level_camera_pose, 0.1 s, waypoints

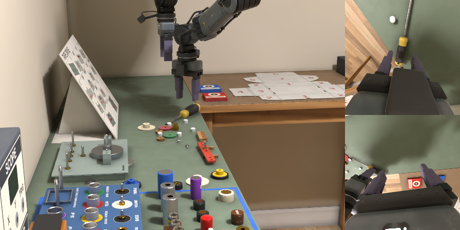R -28 346 2020, -1 100 -3, -14 3 99, 94. L 43 456 1854, 0 100 0, -84 0 54, 52. Base. Camera 526, 0 27 96, 100 2 0
R493586755499600497486503599094 L511614714500600500416500554052 B500500500

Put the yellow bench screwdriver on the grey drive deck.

R493586755498600497487502599094 L511623714500600500417500555046
